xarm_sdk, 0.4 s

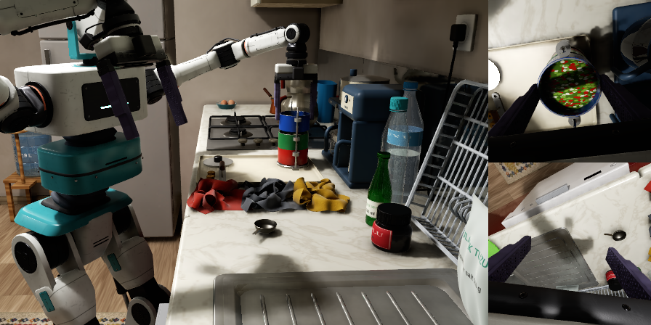R 508 -240 270, 38 0 -93, 0 100 0, 128. L 480 457 170, 0 0 -100, 83 56 0, 101. Base. Camera 1061 -867 446, -48 83 -29, 86 50 0
right.set_servo_cartesian([508.1, -240.3, 269.8, -179.9, 22.0, -179.8])
right.set_gripper_position(850)
left.set_servo_cartesian([480.3, 457.4, 170.5, 179.8, 0.0, 123.8])
left.set_gripper_position(668)
base.move(0.0, 0.0, 0.0)

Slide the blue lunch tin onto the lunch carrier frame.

right.set_servo_cartesian([508.0, -240.5, 269.8, -179.9, 22.1, -179.8])
left.set_servo_cartesian([479.5, 456.7, 160.7, 179.8, 0.0, 123.8])
left.set_gripper_position(601)
base.move(-0.1, 0.0, 0.0)
